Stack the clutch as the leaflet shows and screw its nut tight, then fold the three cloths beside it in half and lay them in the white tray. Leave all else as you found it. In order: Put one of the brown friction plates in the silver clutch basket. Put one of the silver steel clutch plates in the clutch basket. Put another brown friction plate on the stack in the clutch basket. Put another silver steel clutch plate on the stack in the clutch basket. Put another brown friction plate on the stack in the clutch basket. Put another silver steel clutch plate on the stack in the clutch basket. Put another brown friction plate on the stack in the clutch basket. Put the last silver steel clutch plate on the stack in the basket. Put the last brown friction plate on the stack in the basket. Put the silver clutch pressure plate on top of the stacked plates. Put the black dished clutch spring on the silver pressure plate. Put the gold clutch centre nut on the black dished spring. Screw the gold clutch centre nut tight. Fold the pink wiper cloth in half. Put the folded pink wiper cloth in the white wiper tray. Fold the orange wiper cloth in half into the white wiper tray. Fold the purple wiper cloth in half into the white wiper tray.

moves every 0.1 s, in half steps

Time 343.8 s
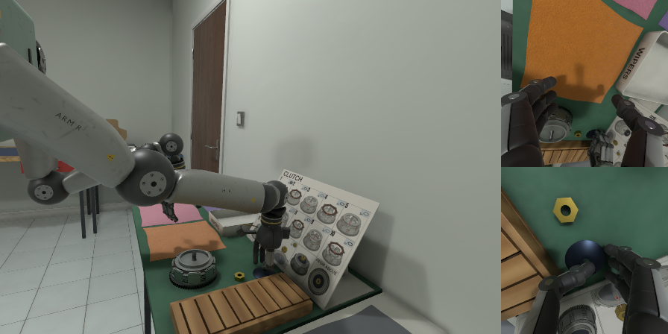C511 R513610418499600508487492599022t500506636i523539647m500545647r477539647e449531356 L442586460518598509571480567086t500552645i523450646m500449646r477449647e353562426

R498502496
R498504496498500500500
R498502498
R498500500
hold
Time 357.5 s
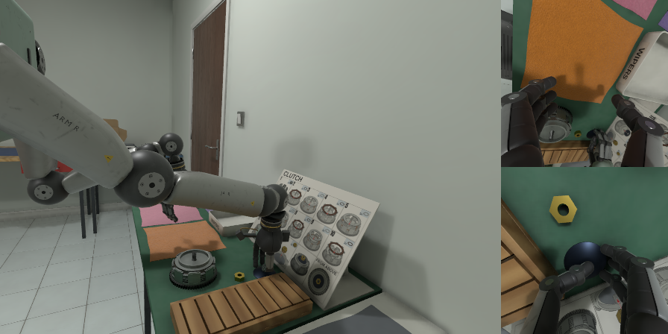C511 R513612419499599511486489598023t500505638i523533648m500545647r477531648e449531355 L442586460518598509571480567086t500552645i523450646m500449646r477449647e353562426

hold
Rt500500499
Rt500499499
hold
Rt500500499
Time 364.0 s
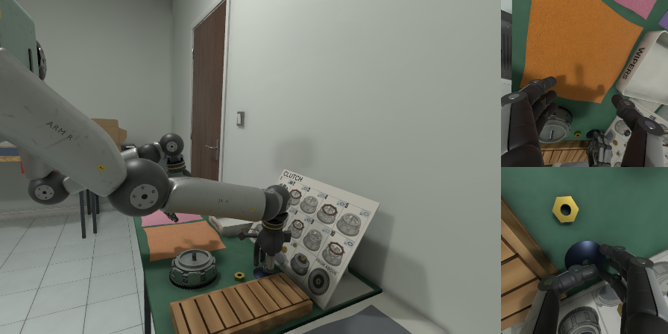C511 R513610418497599517487483598018t500509628i523532648m500545647r477532648e447534353 L442586460518598509571480567086t500552645i523450646m500449646r477449647e353562426

R492468504494490498500t500487508i500503499m500504500r500504499
R488472509490482496500t500476513i500505499m500508500r500506499
R489478513488476497500t500472514i500508499m500511500r500508499
R489486513486472497500t500470510i500507499r500507499
R489488515486472495500t500476506i500504500r500504500
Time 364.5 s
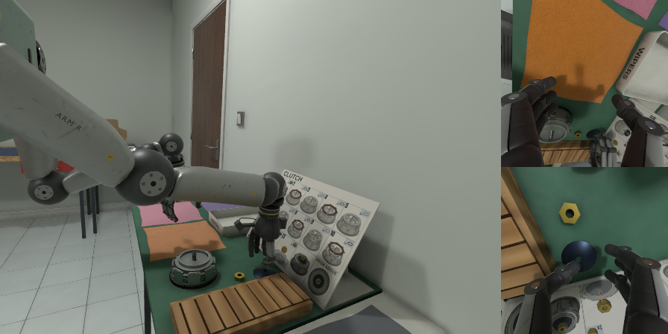C511 R511605421498600506467494594058t500480643i523540647m500556647r477540647e449531357 L442586460518598509571480567086t500552645i523450646m500449646r477449647e353562426

R487490513488474495500t500482503i500501500m500501500r500501500
R488494509490480496500i500498500m500499500r500498500
R492496504492486498500i500497500m500498500r500497500
Ri500497500m500497500r500497500
R498496498500498500500t500498500i500497500m500497500r500497500
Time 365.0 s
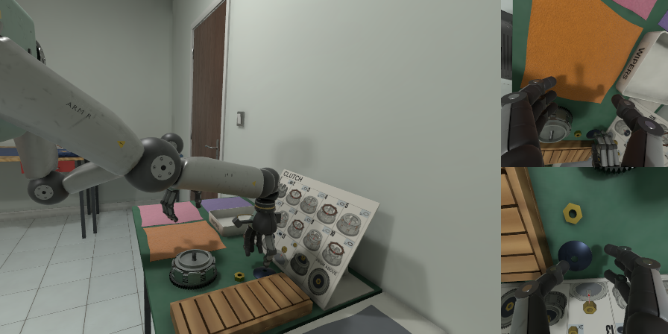C511 R509604423500600498454502589070t500467645i523538647m500555647r477538647e451526360 L442586460518598509571480567086t500552645i523450646m500449646r477449647e353562426

Ri500497500m500497500r500497500
Ri500497500m500497500r500496500
Ri500496500m500496500
Rr500497500
Rm500496500
hold
Rm500497500r500499500
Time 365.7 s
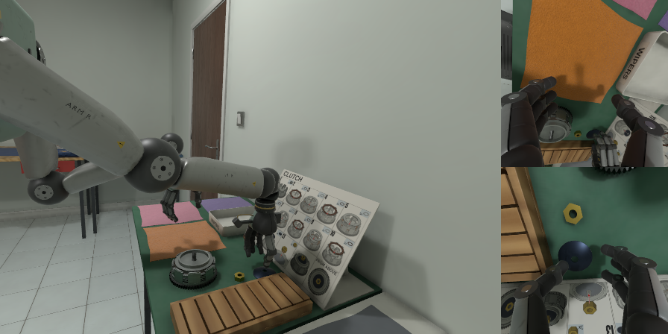C511 R509604423500600499454501589065t500466645i523533647m500548647r477534647e451526360 L442586460518598509571480567086t500552645i523450646m500449646r477449647e353562426

Ri500501500m500497500
Rt500494502i500510501m500502500r500509502
Rt500480504i500525502m500512501r500529501
Rt500466502i500555491m500521501r500553492
Rt500467500i500555485m500521500r500553486
Rt500473496i500538486m500516498
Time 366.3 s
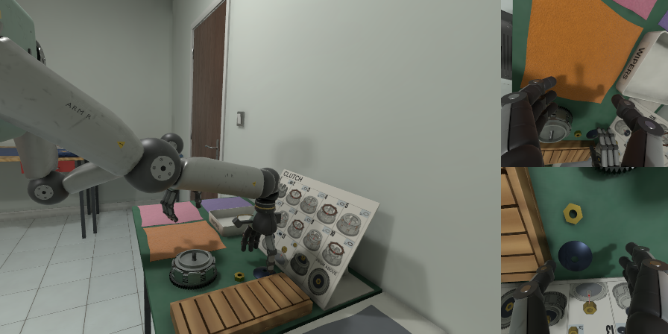C511 R509604423500600499454501589109t500439649i523580644m500566648r477579644e451526360 L442586460518598509571480567086t500552645i523450646m500449646r477449647e353562426

Rt500486497i500518490r500518490
Rt500492497i500511492m500504499r500511492
Rt500496499i500507494r500508493
Rt500500499m500498500
Rt500505499m500493500
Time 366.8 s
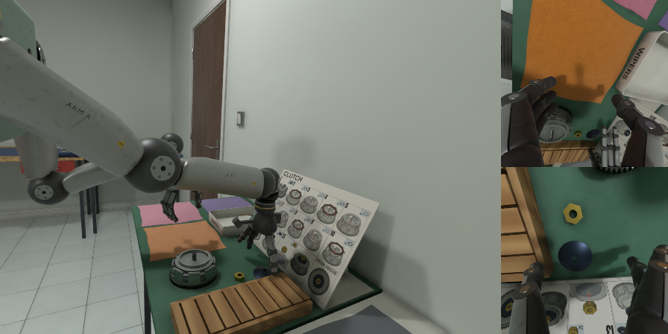C511 R509604423500600499454501589126t500425645i523601631m500573646r477601630e451526360 L442586460518598509571480567086t500552645i523450646m500449646r477449647e353562426

Rt500509500m500490500
Rt500510500m500490500
Rt500510500m500490500
Rt500509500m500489500
Rt500507500m500489500
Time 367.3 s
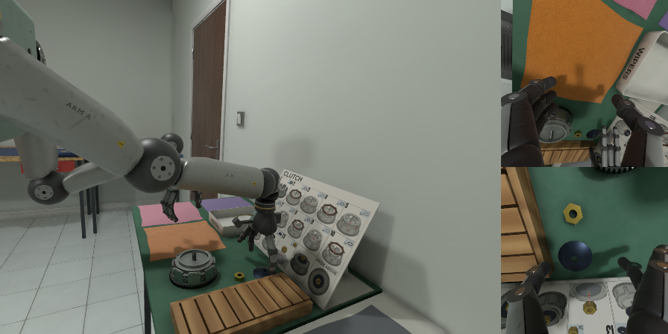C511 R509604423500600499454501589102t500438645i523600631m500558647r477602629e451526360 L442586460518598509571480567086t500552645i523450646m500449646r477449647e353562426

Rt500506500m500488500
Rt500506499m500488498
Rt500507499m500488494
Rt500508500m500491493
Rt500509500
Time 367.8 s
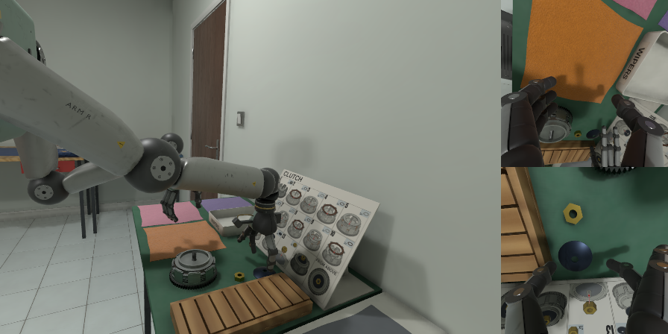C511 R509604423500600499454501589075t500447645i523600631m500540642r477602629e451526360 L442586460518598509571480567086t500552645i523450646m500449646r477449647e353562426

Rt500509497m500497495
Rt500510494
Rt500509491m500499498
Rt500502501m500496499r500500501
Rt500500499m500501500
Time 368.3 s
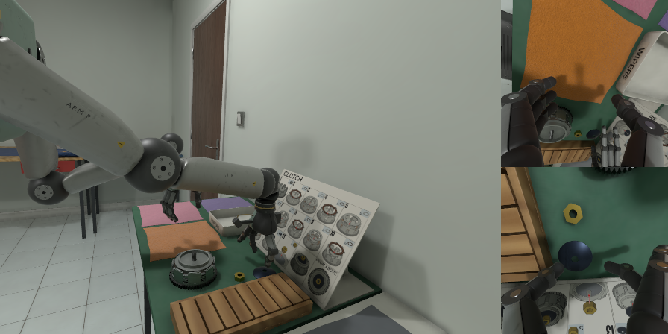C511 R509604423500600499454501589059t500460639i523600631m500536637r477603629e451526360 L442586460518598509571480567086t500552645i523450646m500449646r477449647e353562426

Rt500502497m500501500
Rt500504498i500501499m500497499r500498502
Rt500500497i500502498m500501500r500500499
Rt500500497i500503497r500500499
Rr500501499
hold
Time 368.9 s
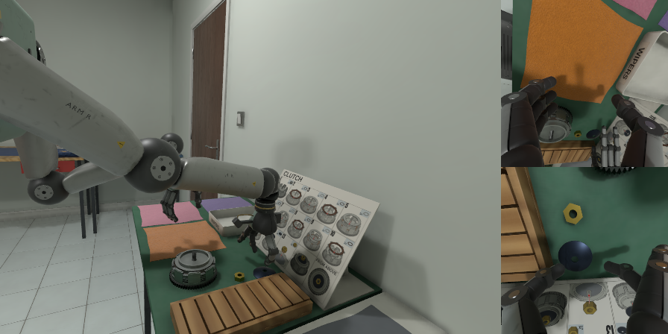C511 R509604423500600499454501589057t500462635i523600631m500537637r477603629e451526360 L442586460518598509571480567086t500552645i523450646m500449646r477449647e353562426

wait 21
Rt500498502m500502502
Rt500491506m500507505
Rt500476511m500523510
Rt500469509m500530508
Rt500472504m500527504
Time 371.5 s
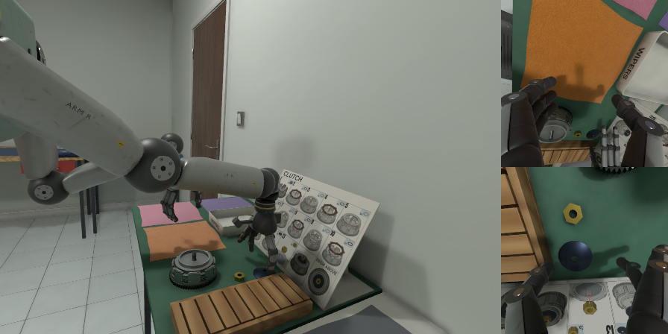C511 R509604423500600499454501589108t500437646i523600631m500563647r477603629e451526360 L442586460518598509571480567086t500552645i523450646m500449646r477449647e353562426

hold
Rt500493499m500507499
Rt500497500m500503500
hold
Rt500499500
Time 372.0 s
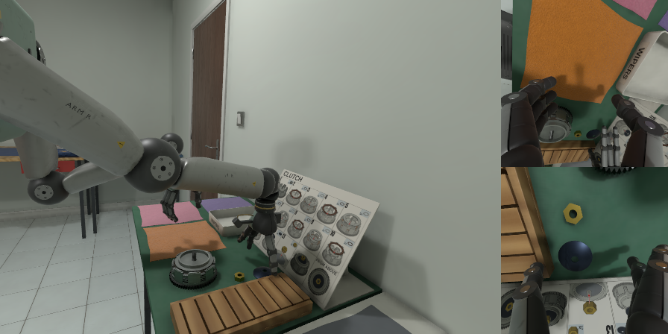C511 R509604423500600499454501589126t500425645i523600631m500574646r477603629e451526360 L442586460518598509571480567086t500552645i523450646m500449646r477449647e353562426

R498498498t500504500i500503498m500495500
Rt500507500m500492500
R496500500498500498500t500510500m500489500
Rt500510499m500489499
R498500500t500509499m500489499
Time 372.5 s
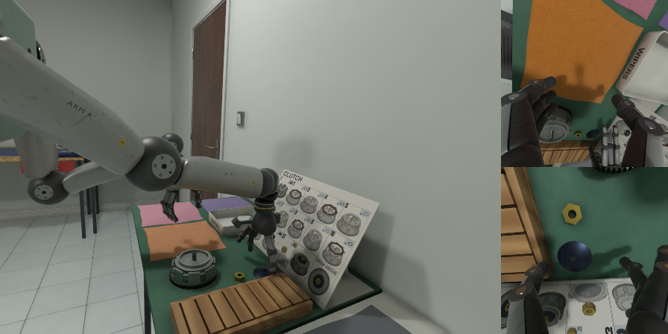C511 R509604423501600497454503589107t500436645i523602629m500561647r477603629e451526361 L442586460518598509571480567086t500552645i523450646m500449646r477449647e353562426

R500500498498500498500t500508499m500489500
Rt500506499m500490500
R498498500t500506500m500489501
R498500500498500498500t500507500m500488500
Rt500508500m500488500
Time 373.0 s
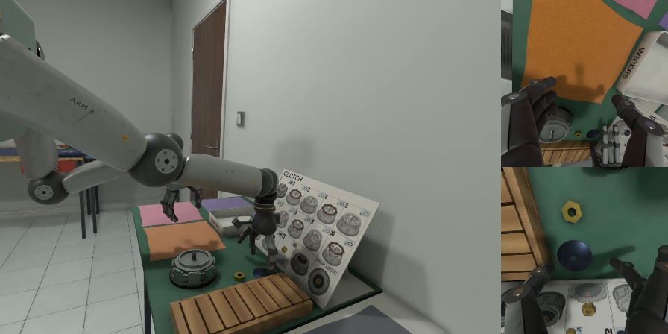C511 R510605424502600495454505589082t500445645i523603629m500545647r477603629e451524362 L442586460518598509571480567086t500552645i523450646m500449646r477449647e353562426

R498500498498500498500t500509500m500489500
R498500498t500509500m500489500
R498500498498500500500t500509500m500488500
R498500500498500498500t500509500m500488500
R498498500498500498500t500509500m500488500
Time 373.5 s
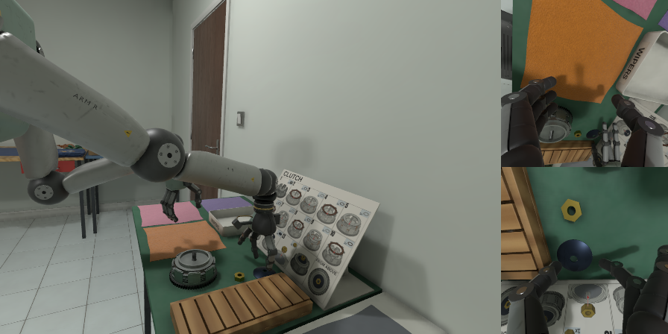C511 R510606424504600493454507589054t500456645i523603629m500528647r477603629e451522364 L442586460518598509571480567086t500552645i523450646m500449646r477449647e353562426

R496500498498500498500t500509500m500495500
Rt500510500m500495500
R498500496498500500500t500511500m500496500
R498500498498500498500t500512500
R498500500498500498500t500512500m500498500
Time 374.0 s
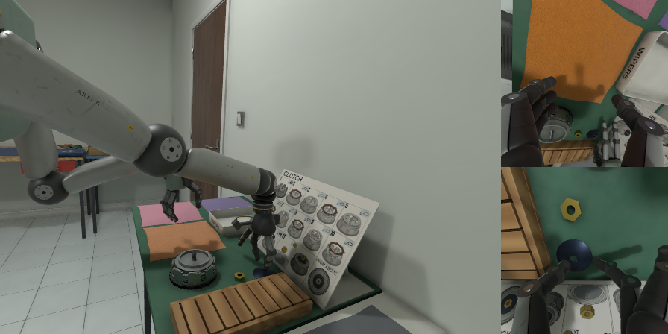C511 R510607424505600491454510588033t500470645i523603629m500521647r477603629e452520365 L442586460518598509571480567086t500552645i523450646m500449646r477449647e353562426

R498500498498500498500t500502499i500499501m500495499r500499501
R498496498498500498500t500505498i500496504m500491497r500496504
R496500496t500503500i500501500m500501500r500500499
R496498498498500498500t500501500i500501499m500501500r500501499
R496498498t500504499i500500499m500497499r500499500
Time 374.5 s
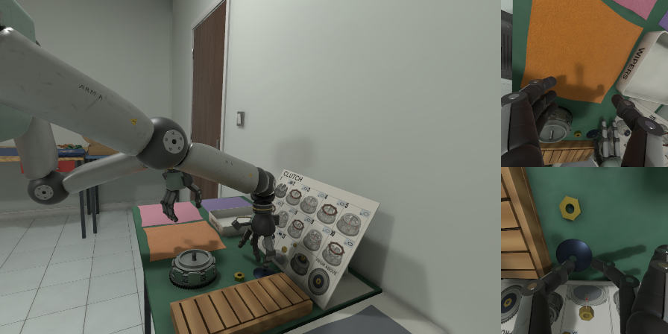C511 R510607425506599489454512588025t500475645i523601630m500518646r477602630e452517368 L442586460518598509571480567086t500552645i523450646m500449646r477449647e353562426

R496500498498500498500t500501501i500501499m500503501r500502499
R498500496t500501500m500501500
R498498496498500498500t500501501i500503498m500505502
R496498498i500504497
R494498496498498498500i500502498e489494519
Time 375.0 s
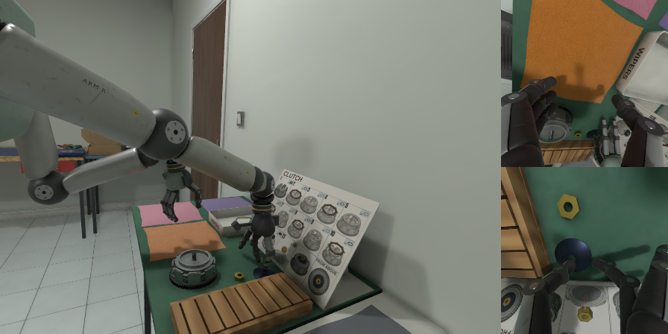C511 R511608425507599488454514588025t500477645i523602630m500520647r477603629e451513371 L442586460518598509571480567086t500552645i523450646m500449646r477449647e353562426

R496498494t500501500m500501500e489494519
R492498494498500500500i500501499e493488516
Re498488510
R496494496500500498500
R496496494e500498500
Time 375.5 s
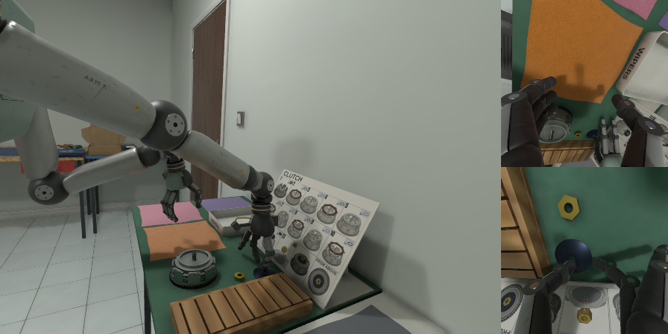C511 R511608425507599486454515588025t500477645i523601630m500521647r477603629e449509376 L442586460518598509571480567086t500552645i523450646m500449646r477449647e353562426

Re500512494
hold
hold
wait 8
L498500498
R498496496 L498502498
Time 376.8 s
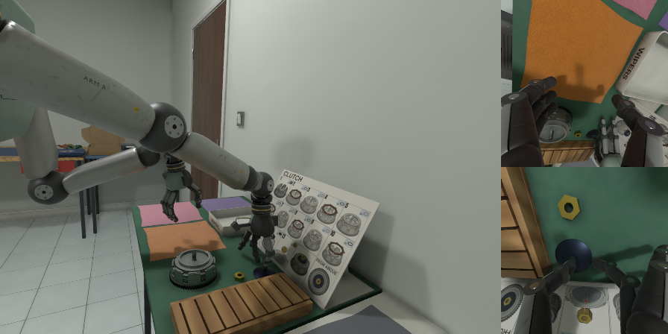C511 R510608425507599486454516588025t500477645i523601630m500521647r477603629e449510375 L442586460518598509571480567086t500552645i523450646m500449646r477449647e352561426

R498494496500500500500e504504498 Le506506502
R496496494e506488506 L500502498
Re506482508 L500502498
L500502498
Re504498502 L498502498
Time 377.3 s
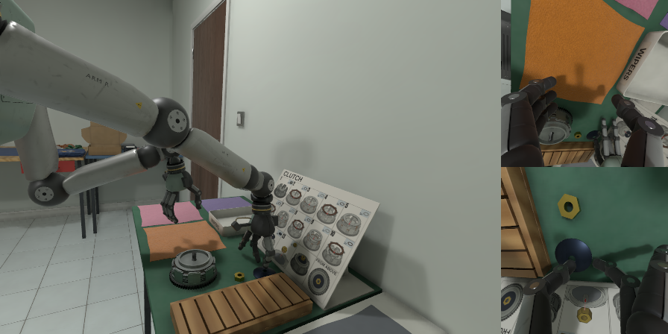C511 R511608425507599486454516588025t500477645i523601630m500521647r477603629e450507376 L442587460518598509571480567086t500552645i523450646m500449646r477449647e353563426

R496496496 L498504498
Re510506492 L498504498e504508502
R496496494 L500506498e504508502
L500506498e504506502
L498504498e504506502
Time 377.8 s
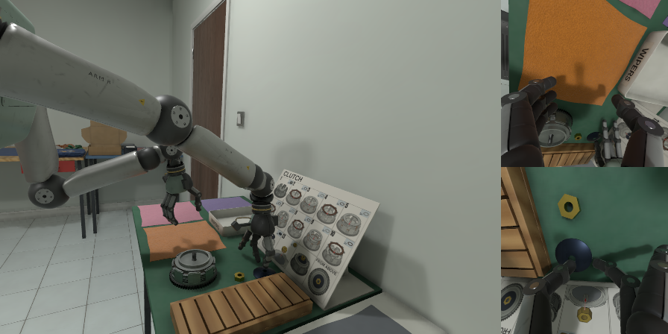C511 R511608426508599486454516588025t500477645i523601630m500521647r477603629e452506376 L442589460518598509571480567086t500552645i523450646m500449646r477449647e353564426

L498504498e504508502
L498506498e504508502
L500506498e504506500
L500506498e504506500
L498506498e504508502
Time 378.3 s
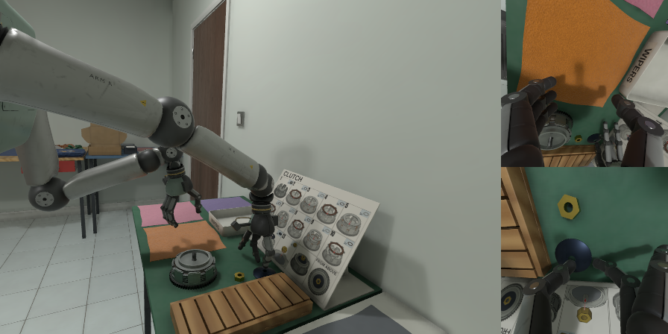C511 R511608425508599486454516588025t500477645i523601630m500521647r477603629e453507376 L442591460518598509571480567086t500552645i523450646m500449646r477449647e353567426

L498506498e504508502
L498506498e504508502
L500506498e504508502
L498506498e504508502
L498506498e504506502
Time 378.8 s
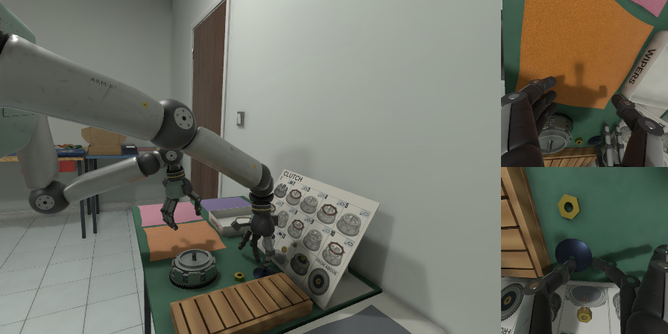C511 R511608425508599486454516588025t500477645i523601630m500521647r477603629e454508375 L442593460518598509571480567086t500552645i523450646m500449646r477449647e353569426

L498506498e504506502
L500506498e504506502
L500504498e504506502
L500504498e504506500
L498504498e504506500
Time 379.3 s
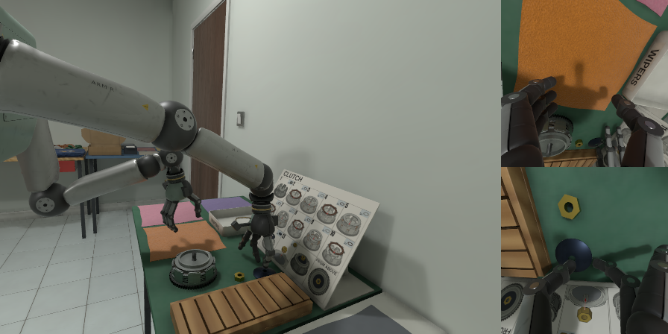C511 R511608425508599486454516587025t500477645i523601630m500521647r477603629e454509375 L442595460518598509571480567086t500552645i523450646m500449646r477449647e353571426

L498504498e504506502
L498502498e504504502
L498502498e504504502
L500502498
L500502498
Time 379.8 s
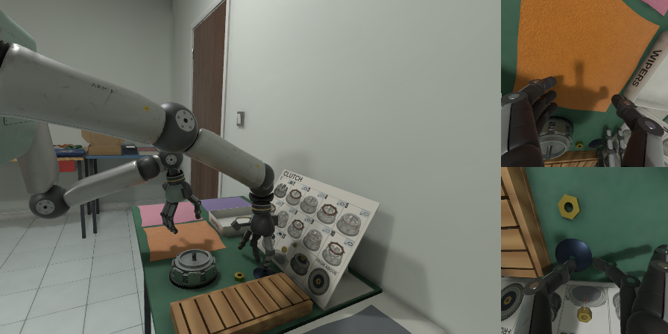C511 R511608425507599486454516588025t500477645i523601630m500521647r477603629e455510375 L442596460518598509571480567086t500552645i523450646m500449646r477449647e353572426

L498502498
L498502498
hold
hold
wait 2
R496500494e504516492
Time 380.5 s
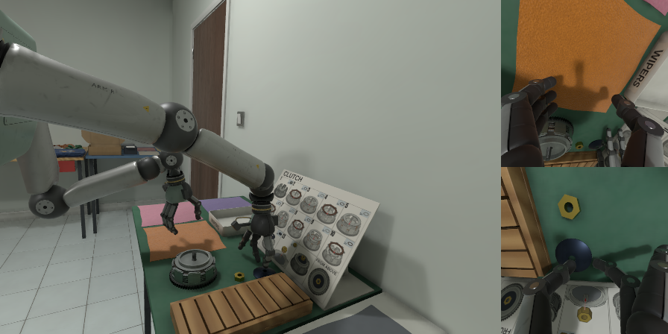C511 R511608425507599486454516588025t500477645i523601630m500521647r477603629e455510375 L442597460518598509571480567086t500552645i523450646m500449646r477449647e352572426

R498502494e503524488
R498506492e503522488
R498506494e501522488
R498506494e499524488
Re500520490
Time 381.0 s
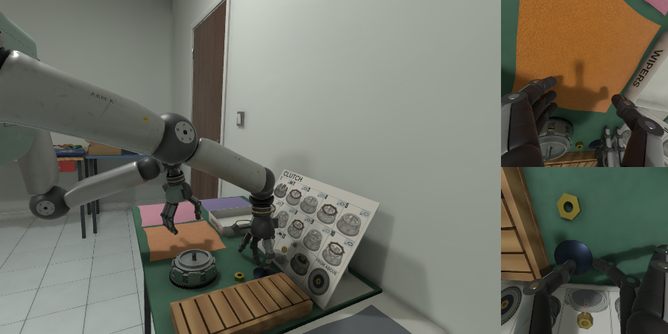C511 R511610425507599486454516587025t500478645i523601630m500521647r477603629e455515373 L442597460518598509571480567086t500552645i523450646m500449646r477449647e353573426

Re500502500
hold
hold
hold
hold
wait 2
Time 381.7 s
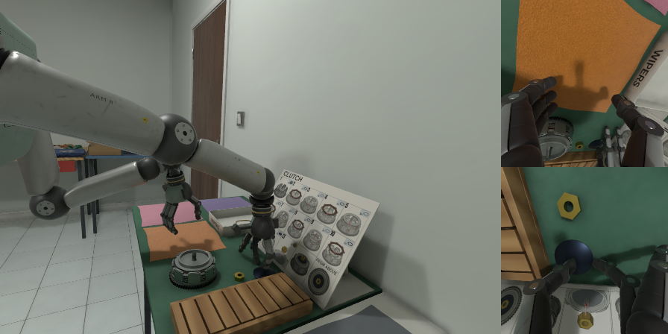C511 R511610425508599486454516587025t500478645i523601630m500521647r477603629e455515373 L442597460518598509571480567086t500552645i523450646m500449646r477449647e353573426

R494496498
R494496500e498512494
Re500518490
R496500494
Re500516492
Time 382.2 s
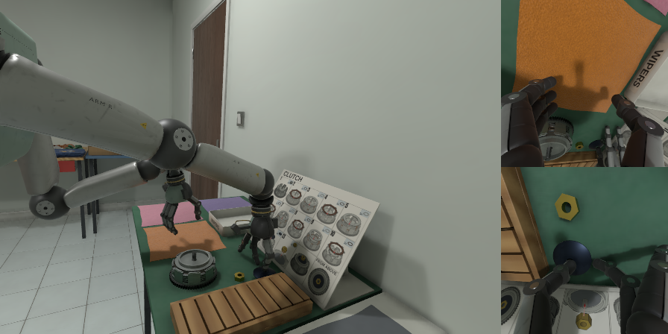C511 R510610425507599486454516587025t500478645i523601630m500521647r477603629e455517372 L442597460518598509571480567086t500552645i523450646m500449646r477449647e353573426

R498498496
Re498516492
R496498496
Re496514496
R496498496
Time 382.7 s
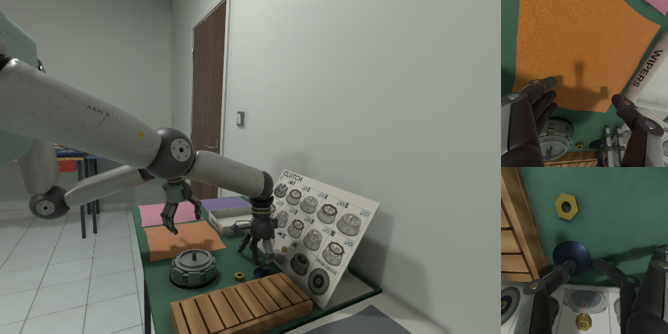C511 R510611425507599486454516587025t500478645i523601630m500521647r477603629e454522370 L442597460518598509571480567086t500552645i523450646m500449646r477449647e353573426

R498500496e496512496
Re496512496
R496500496
hold
R496500496
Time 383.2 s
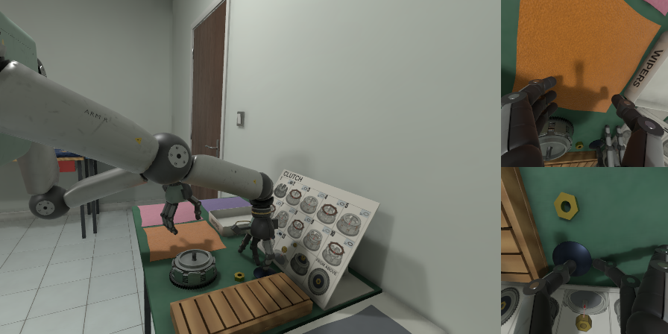C511 R511611425508599486454516588025t500478645i523601630m500520647r477603629e454524369 L442597460518598509571480567086t500552645i523450646m500449646r477449647e353573426

hold
R498498496
R496498496
hold
hold
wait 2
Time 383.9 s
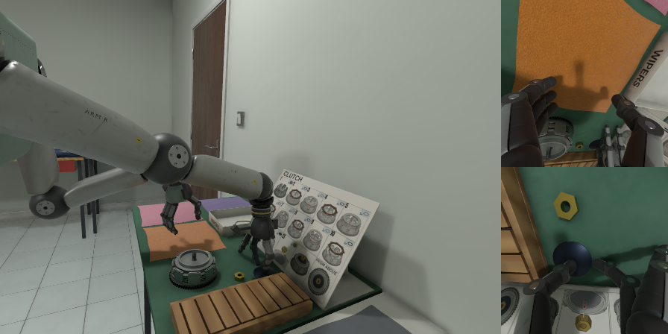C511 R510611425508599486454516587025t500478645i523601630m500520647r477603629e454524369 L442597460518598509571480567086t500552645i523450646m500449646r477449647e353573426

Ri500501499
Rt500501500m500499500
Rt500504499i500500499m500494498r500498502
R498498496498500498500t500505498i500498501m500491497r500496504
Rt500505499i500497502r500495504
Rt500504499i500499501r500495504
Ri500501500r500496503
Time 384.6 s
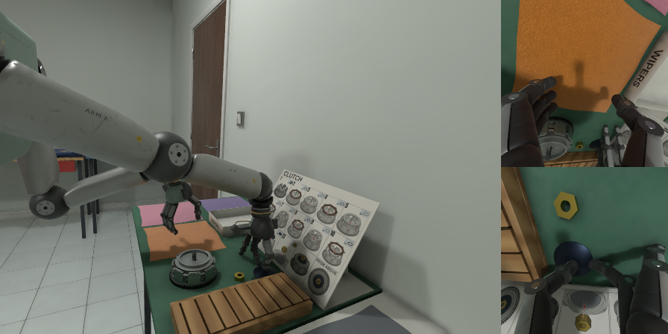C511 R511611425508599485454517587014t500481644i523595635m500513644r477598633e453524369 L442597460518598509571480567086t500552645i523450646m500449646r477449647e353573426

Rt500504500i500501500m500497500r500494504
Rt500503499i500499501r500494504
Ri500497502m500498500r500493505
Rm500499500r500493504
R496498496t500501500i500499501m500502501
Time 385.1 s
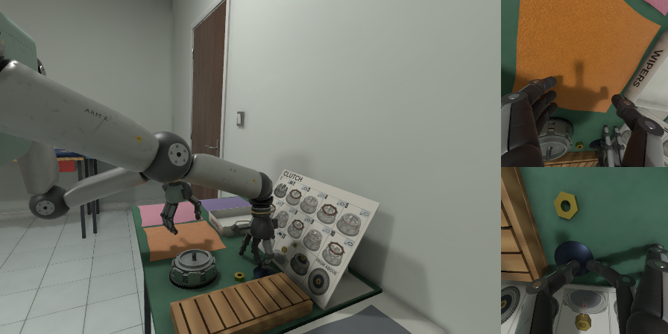C511 R511611426508599485454517587009t500484643i523594636m500510644r477592637e453524369 L442597460518598509571480567086t500552645i523450646m500449646r477449647e353573426

R494498496500500502500t500496502i500508493m500507503r500511491
R492498496502500502500i500509493r500512491
R490498498t500495502m500506502r500514489
Rr500505496
Rr500501499
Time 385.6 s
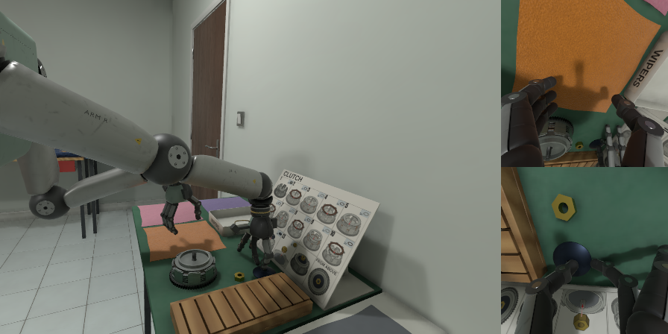C511 R510611426508599486454516587019t500481645i523602630m500517647r477604628e453524369 L442597460518598509571480567086t500552645i523450646m500449646r477449647e353573426

R496496496t500497501
R496496498r500499501
R492498498
R488498501t500499501
R486498501
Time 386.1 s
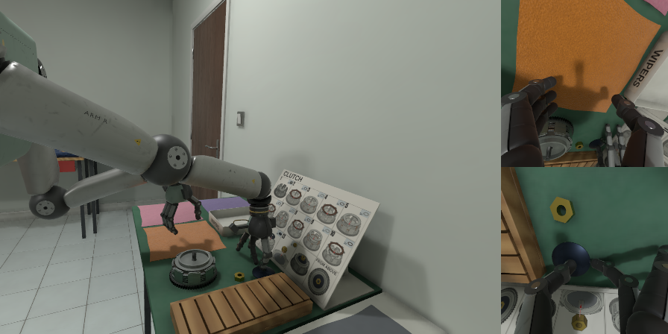C511 R509611427508599486454516587023t500478646i523602629m500518647r477603629e453525369 L442597460518598509571480567086t500552645i523450646m500449646r477449647e353573426

R486498503t500501500
R486498501
R484498503t500503499
R484500503t500504499
R484498503
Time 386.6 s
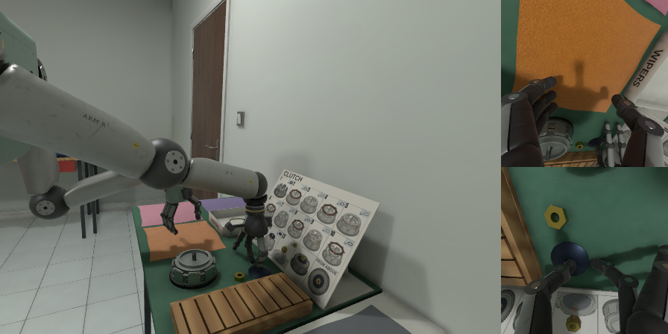C511 R506611428508599486454516587023t500478646i523602629m500518647r477603629e452527369 L442597460518598509571480567086t500552645i523450646m500449646r477449647e353573426

R484498503t500505499
R484500503
R486500503t500505499
R486500503t500505498
R484500503
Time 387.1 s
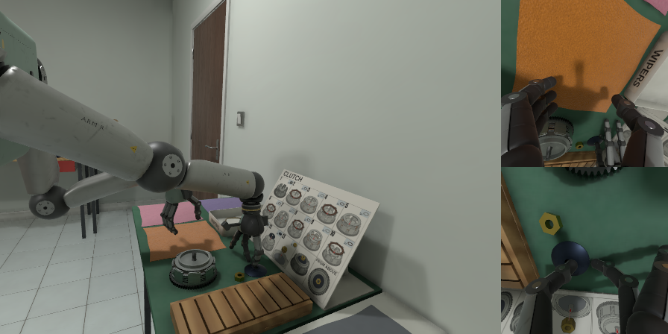C511 R503611430508599486454516587020t500480645i523602629m500518647r477603629e451528369 L442597460518598509571480567086t500552645i523450646m500449646r477449647e353573426

R484500503
R484498503
R484498503
R486498505
R486498505
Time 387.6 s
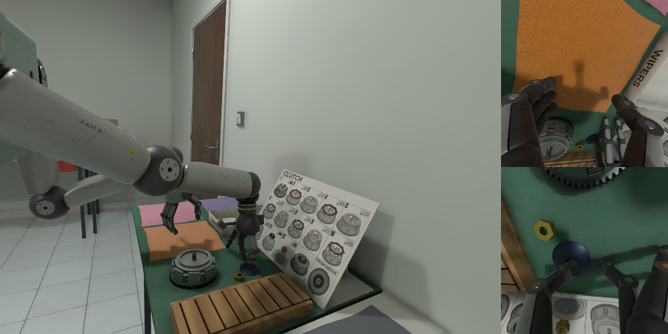C511 R499611431508599486454516587019t500481644i523602629m500518647r477603629e449530369 L442597460518598509571480567086t500552645i523450646m500449646r477449647e353573426

R486498503
R488498501
R490498500t500502500
Rt500501500
hold
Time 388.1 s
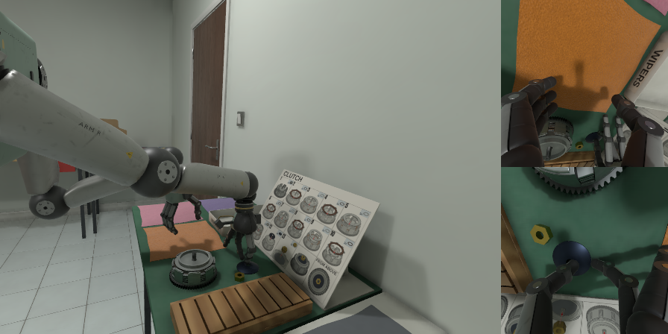C511 R497611432508599486454516587018t500482644i523602629m500518647r477603629e448531369 L442597460518598509571480567086t500552645i523450646m500449646r477449647e353573426

hold
R498492494
R500484492502500500500t500499500
R505484486506500504500
R509486478512500507500t500498501
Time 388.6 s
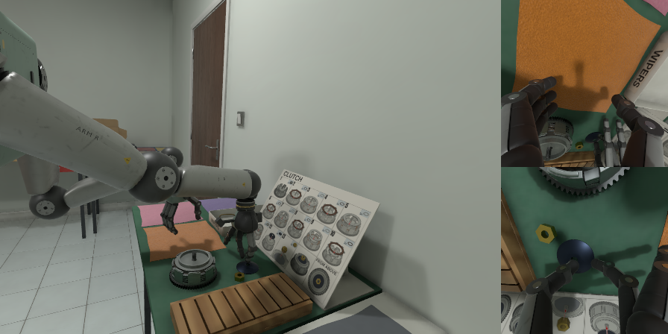C511 R498608430506599490454512588018t500482644i523603629m500518647r477603629e448533367 L442597460518598509571480567086t500552645i523450646m500449646r477449647e353573426

R511490475514500507500
R509496478514502507500
R507498484512502505500
R504498490508500504500
hold
